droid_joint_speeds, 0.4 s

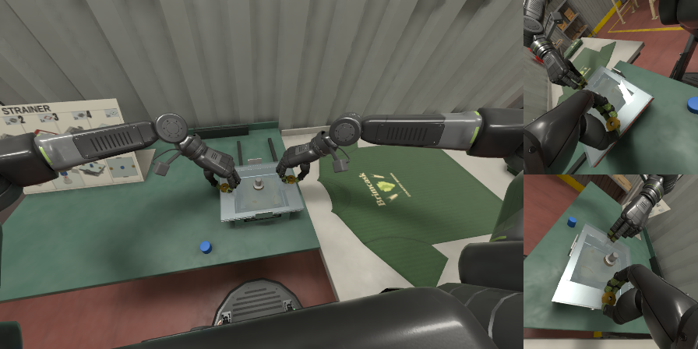R joints 106 58 -118 114 110 -39 -29, 406 -164 108, 0 0 -100, 30 95 0, 20, tips 14 30 124, 23 63 125, 7 66 125, -10 43 56, -22 42 51. L joints 93 36 -100 98 121 -57 -57, 408 53 108, 1 1 -100, 30 95 1, 20, tips 16 -29 124, 24 -63 125, 6 -66 125, -10 -43 56, -22 -42 51. Torso joints 328. Base. Head -9 49. Camera 77 -13 555, 63 -10 -77, -16 -99 0

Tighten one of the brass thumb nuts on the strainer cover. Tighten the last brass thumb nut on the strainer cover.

[-0.08, 0.08, 0.10, 0.42, -1.60, -0.14, 2.34, 0.95, 0.000, -0.017, 0.009, 0.001, 0.006, 0.002, 0.000, 0.005, 0.001, 0.000, 0.000, 0.000, 0.000, 0.000, 0.000, -0.09, -0.33, 0.11, -0.48, 0.22, -0.78, -1.08, 0.94, -0.004, 0.017, 0.005, 0.000, -0.008, 0.003, 0.001, -0.006, 0.003, 0.000, 0.000, 0.000, 0.000, 0.000, 0.000, 0.002, 0.000, 0.000, 0.000, 0.00, 0.00]
